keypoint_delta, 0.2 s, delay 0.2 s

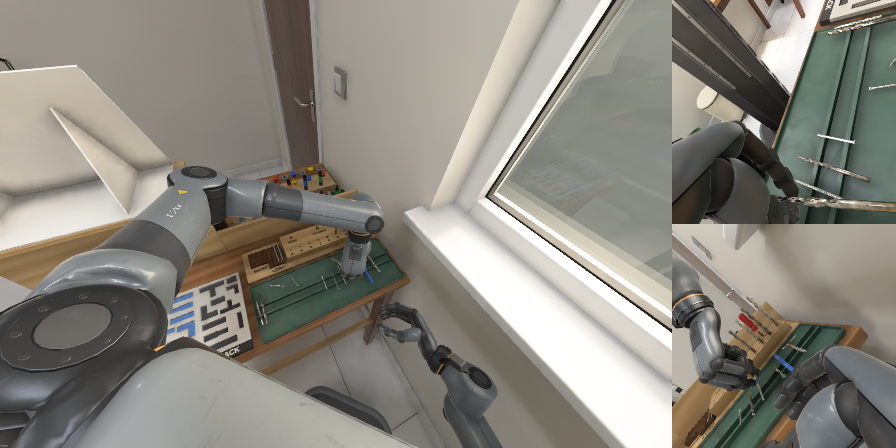R 126 607 209, -95 17 26, 29 16 94, 30, tips 17 23 123, 26 70 125, 6 70 124, -15 70 121. L 44 608 354, 9 97 21, 24 -23 94, 0, tips 16 -38 123, 24 -55 124, 6 -44 65, -13 -41 58. Base. Head 20 48. Camera 665, 0 74 67, 100 0 0

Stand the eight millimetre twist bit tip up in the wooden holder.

R500500500498499496501500504t500500500i500500500m500500500r500500500 L459471522537492506556489506t503489496i499510496m500499498r500500500
